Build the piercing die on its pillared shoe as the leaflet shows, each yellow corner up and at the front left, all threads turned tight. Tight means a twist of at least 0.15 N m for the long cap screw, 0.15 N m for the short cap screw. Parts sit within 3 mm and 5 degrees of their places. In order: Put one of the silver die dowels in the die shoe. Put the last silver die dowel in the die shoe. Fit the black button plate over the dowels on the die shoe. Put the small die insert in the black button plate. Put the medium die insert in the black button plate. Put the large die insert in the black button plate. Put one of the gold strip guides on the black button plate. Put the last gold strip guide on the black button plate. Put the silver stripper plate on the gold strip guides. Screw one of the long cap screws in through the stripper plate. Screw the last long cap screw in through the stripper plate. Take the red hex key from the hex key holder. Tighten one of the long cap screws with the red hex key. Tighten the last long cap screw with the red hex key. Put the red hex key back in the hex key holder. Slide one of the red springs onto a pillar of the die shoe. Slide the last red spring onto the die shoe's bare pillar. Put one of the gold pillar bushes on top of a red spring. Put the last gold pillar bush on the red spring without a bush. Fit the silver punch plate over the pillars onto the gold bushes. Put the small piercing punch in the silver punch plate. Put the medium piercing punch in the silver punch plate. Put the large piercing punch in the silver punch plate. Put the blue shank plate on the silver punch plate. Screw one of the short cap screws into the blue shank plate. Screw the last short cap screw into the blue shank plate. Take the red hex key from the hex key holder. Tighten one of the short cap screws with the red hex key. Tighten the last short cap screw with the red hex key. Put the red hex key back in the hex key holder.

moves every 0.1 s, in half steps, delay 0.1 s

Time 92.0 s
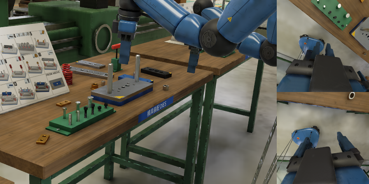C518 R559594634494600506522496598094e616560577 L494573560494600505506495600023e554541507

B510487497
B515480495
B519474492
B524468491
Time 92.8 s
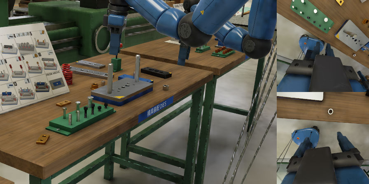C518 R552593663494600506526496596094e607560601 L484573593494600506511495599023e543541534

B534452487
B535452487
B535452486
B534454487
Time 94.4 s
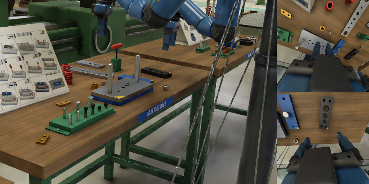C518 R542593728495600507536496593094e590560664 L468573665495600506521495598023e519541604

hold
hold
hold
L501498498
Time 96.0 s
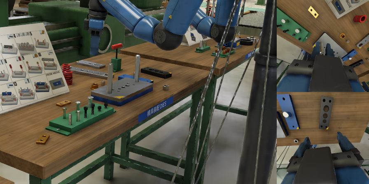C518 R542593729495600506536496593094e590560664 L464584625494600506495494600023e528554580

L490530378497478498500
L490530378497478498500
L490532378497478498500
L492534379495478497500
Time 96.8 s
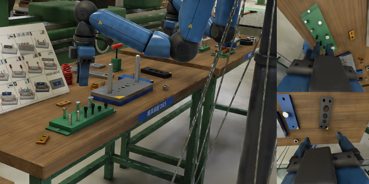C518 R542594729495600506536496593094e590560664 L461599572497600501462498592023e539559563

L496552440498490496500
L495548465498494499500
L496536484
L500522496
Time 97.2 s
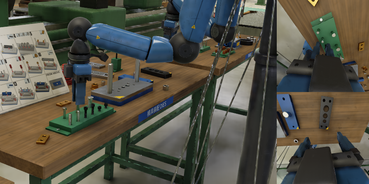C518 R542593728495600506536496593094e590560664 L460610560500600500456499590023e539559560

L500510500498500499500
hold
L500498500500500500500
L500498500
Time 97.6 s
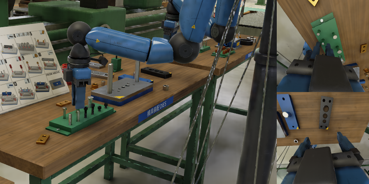C518 R542594729495600506536496593094e590560664 L460612560500600500456500590023e539559560

hold
L500510500
L499524502
L499530502
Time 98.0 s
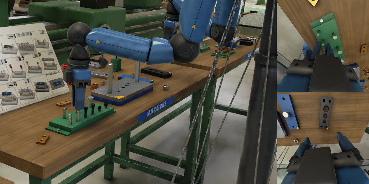C518 R542594729495600506536496593094e590560664 L460613560500600500456500590023e540559560

L500528500
L500518500
hold
hold
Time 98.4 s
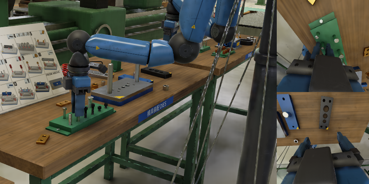C518 R542594729495600506536496593094e590560664 L460619560500600500456500590023e540559560

L500498500500500500478
hold
L500500500
hold
hold
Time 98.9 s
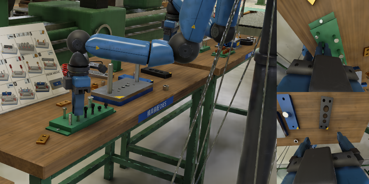C518 R542594729495600506536496593094e590560664 L460619560500600500456500590009e539559560

hold
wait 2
L500474500
L502446501
L503430511500498504500
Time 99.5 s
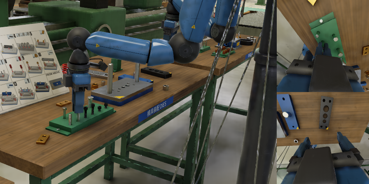C518 R542594729495600506536496593094e590560664 L460615560500600500456500590009e540559560

L506424525500498507500
L515428546501494510500
L521436566503490511500
L528444586506488510500
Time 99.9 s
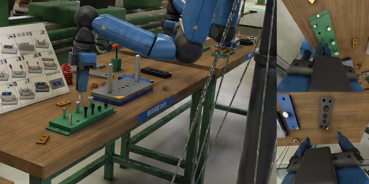C518 R542594729495600506536496593094e590560664 L462599568493600500452497588009e542559561

L533450598509488508500
L535454602510486506500
L538458606510486506500
L539460607511486504500
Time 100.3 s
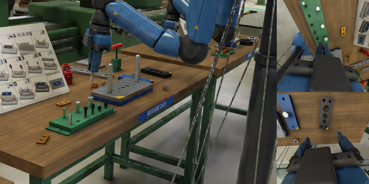C518 R542594729495600506536496593094e590560664 L468589586487599504445490583009e547560563

L541462608513486501500
L540466609513486498500
L541474612511488497500
L540488609510488494500
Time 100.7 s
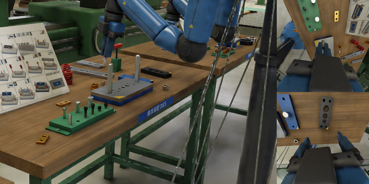C518 R542593729495600507536496593094e590560664 L478580613484598511436482575009e546560566

L539502607509486493500
L537514603505486491500
L537524603502488489500
L536538600498488487500
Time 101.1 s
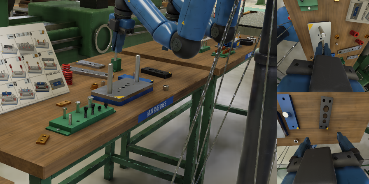C518 R542594729495600507536496593094e590560664 L485581633487598514429482568009e542558574

L534550599495486488500
L534560596492486490500
L531566590492486490500
L526570574491488492500
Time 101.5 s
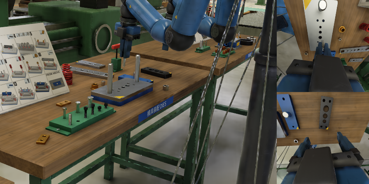C518 R542594729495600507536496593094e590560664 L493593657495600507420492560009e538555586

L522570557491492495500
L514560536493496496500
L508546518
L502530508499498497500
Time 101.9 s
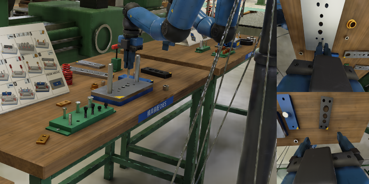C518 R542594729495600506536496593094e590560664 L497607668499600500417499556009e536550597

L502516501
L500506500500500500500
hold
hold
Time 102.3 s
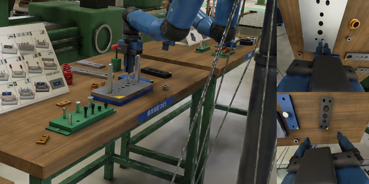C518 R542594729495600506536496593094e590560664 L498610668500600500417500555009e535550598

L500500500
hold
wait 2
L500506500
L501514498
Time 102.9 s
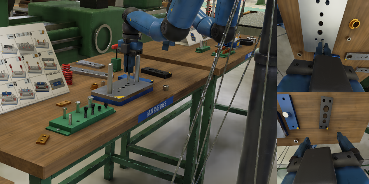C518 R542594729495600506536496593094e590560664 L497610668500600500417500555009e535550598

L501516498
L500518500
L500516500
L500514500
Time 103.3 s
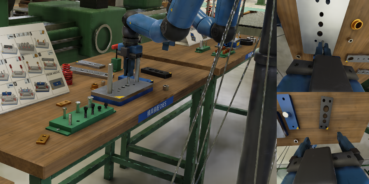C518 R542594729495600506536496593094e590560664 L497614668500600500417500555009e535550598

L500508500
hold
hold
L500500500500500500510
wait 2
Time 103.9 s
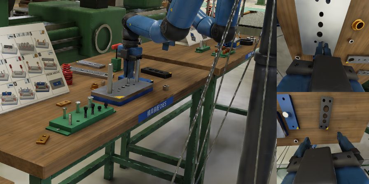C518 R542594729495600506536496593094e590560664 L497616668500600500417500555009e535549598

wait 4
L501500498
hold
hold
hold
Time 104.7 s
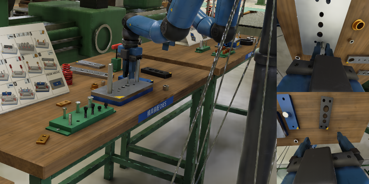C518 R542594729495600506536496593094e590560664 L498616668500600500417500555019e535550598

L500482500
L498462499
L494442490502498501500
L491430476503494502500
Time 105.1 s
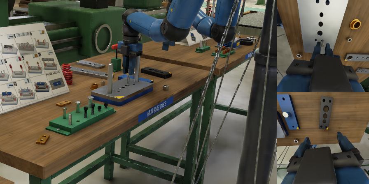C518 R542594729495600506536496593094e590560664 L497610668500600500417500555019e535550598

L481430454502488504500
L471436434504480505500
L465446414504474505500
L458454401502472504503
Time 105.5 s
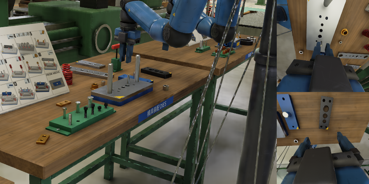C518 R542594729495600506536496593094e590560664 L492595657496600504411495545019e537553590

L456466397502470504500
L457478396501470503500
L457490391499470502500
L458500387499468502500
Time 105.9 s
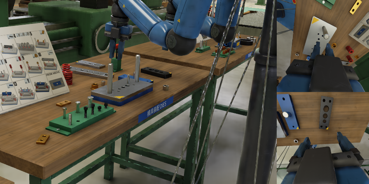C518 R542594729495600506536496593094e590560664 L483589634493600505403492524022e539557578

L459508385497466501500
L460512383497466498500
L460514383498466496500
L459518385498466496500
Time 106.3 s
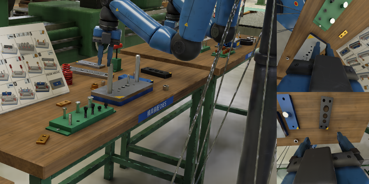C518 R542594729495600506536496593094e590560664 L474590609493600503400493499022e542559569

L460520386497466498500
L461522384497466498500
L461524384499466497500
L460526386499466497500
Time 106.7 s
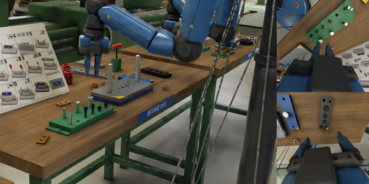C518 R542594729495600506536496593094e590560664 L466595584496600501404496474022e542559564

L461528389499466497500
L463534393499468497500
L468542409499474497500
L474548429499480497500
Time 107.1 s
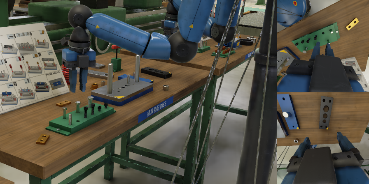C518 R542594729495600506536496593094e590560664 L458601560498600501413499451022e538559561

L485546454499486497500
L494540475
L497528489
L499516497
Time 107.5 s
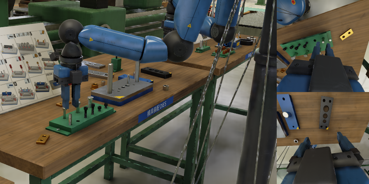C518 R542594729495600506536496593094e590560664 L455611552500600501417501444022e534558558

hold
L500502500
hold
hold
L500516500
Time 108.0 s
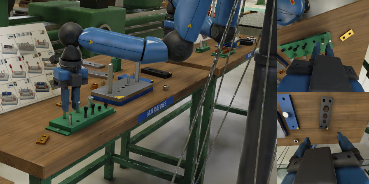C518 R542594729495600506536496593094e590560664 L455612552500600500417500445022e534558558

L502532501498498499500
L502532501
L499524502
L500512500
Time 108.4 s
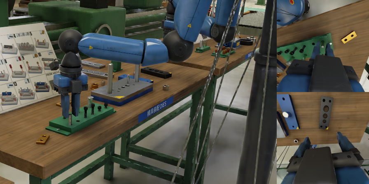C518 R542594729495600506536496593094e590560664 L455618552500600500417500444022e534558558

hold
hold
L500500500500500500478
hold
hold
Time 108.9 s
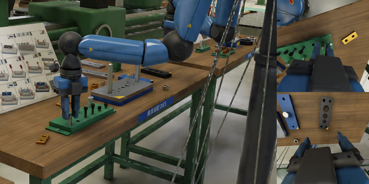C518 R542594729495600506536496593094e590560664 L455619552500600500417500444022e534558558

hold
hold
hold
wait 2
L500472500
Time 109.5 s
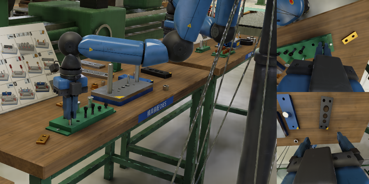C518 R542594729495600506536496593094e590560664 L455619552500600500417500444009e534558558

L501446503500502500500
L501440510500506500500
L503444518500516500500
L505454538500536500500
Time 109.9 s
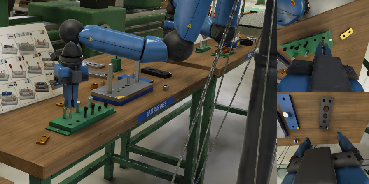C518 R542594729495600506536496593094e590560664 L455609553500600500415500447009e534558559

L509466556501558503500
L511478569501572503500
L513484577500580500500
L512488582500584500500
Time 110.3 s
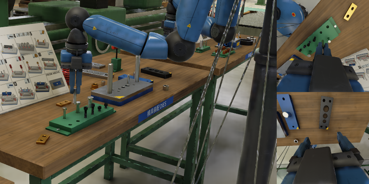C518 R542594729495600506536496593094e590560664 L457602566498600500400498491009e536558561

L511490583499584502500
L511494583499584502500
L512496582501584503500
L512496582502584501500
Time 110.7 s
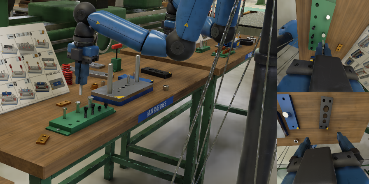C518 R542594729495600506536496593094e590560664 L459600585497600500415498553009e537558565

L511496583500584500500
L511496583499582502500
L512496582501582503500
L512496582501584503500
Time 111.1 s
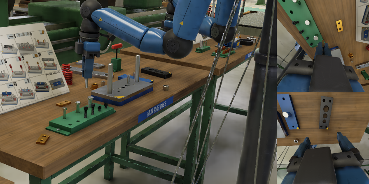C518 R542594729495600506536496593094e590560664 L462599603496600501464497593009e535558569

L512496582498584503500
L515496581498582503500
L516496579499582502500
L518498576499584502500
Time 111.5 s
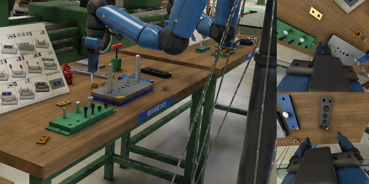C518 R542594729495600506536496593094e590560664 L465599621495600502527499596009e533556575

L521500570499584502500
L528502563499582502500
L534502553497584501500
L541506540496584500500
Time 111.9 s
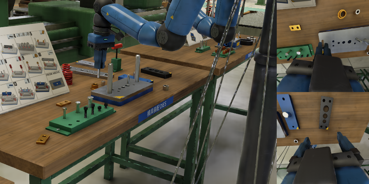C518 R542594729495600506536496593094e590560664 L470599636496600504579501561009e531554581

L547514530496582500500
L545526517497574498500
L537536508495560497500
L526540504495538497500
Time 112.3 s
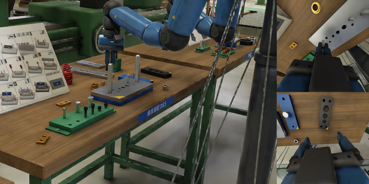C518 R542594729495600506536496593094e590560664 L480603642499600501600501506009e534555583

L515536502499516497500
L507524500501504498500
L501512498
L500506500
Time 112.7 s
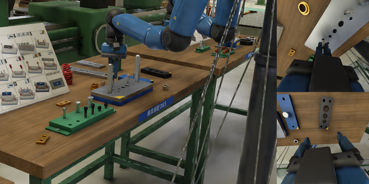C518 R542594729495600506536496593094e590560664 L483610642500600500600500494009e536555583

hold
hold
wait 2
L501504498
L501508498500502500500
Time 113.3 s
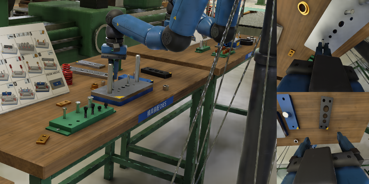C518 R542594729495600506536496593094e590560664 L483611643500600500600500494009e536555583

L501512498
L501516498
L501520498
L500520500
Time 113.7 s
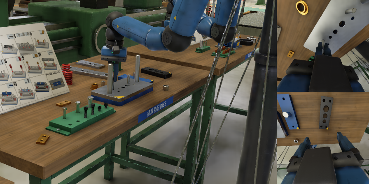C518 R542594729495600506536496593094e590560664 L483614642500600500600500493009e536555583

L500512500
L500504500
hold
hold
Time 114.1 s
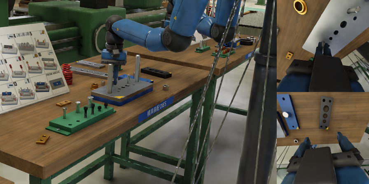C518 R542593729495600506536496593094e590560664 L483616642500600500600500493009e536555583

L500502500500500500510
hold
hold
hold
hold
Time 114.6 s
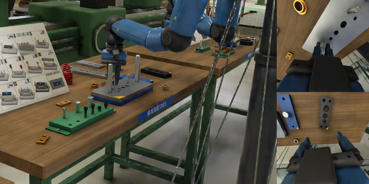C518 R542594729495600506536496593094e590560664 L483617642500600500600500493019e536555583

hold
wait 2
R492512509498506499480 L500482500
R482528519497514498500 L500464500500498500500
R468550530496524500500 L493454500500494500500
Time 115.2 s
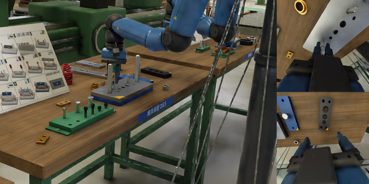C518 R541595730496600506539496592094e590560665 L483614642500600500600500494019e536555582

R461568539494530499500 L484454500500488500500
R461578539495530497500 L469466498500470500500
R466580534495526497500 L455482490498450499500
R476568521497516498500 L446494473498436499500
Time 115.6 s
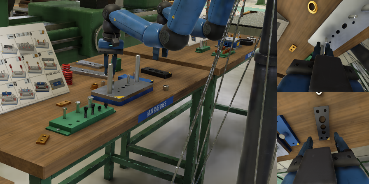C518 R533611738499600502558499582074e583559673 L478605642500600500599500511019e534555584

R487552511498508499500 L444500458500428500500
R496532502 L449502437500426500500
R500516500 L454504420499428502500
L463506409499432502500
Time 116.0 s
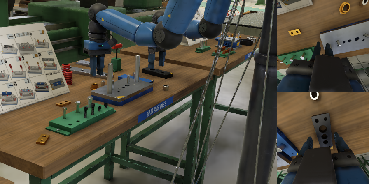C518 R530621740500600500562500578074e580558677 L466606631500600500579500561019e529553582

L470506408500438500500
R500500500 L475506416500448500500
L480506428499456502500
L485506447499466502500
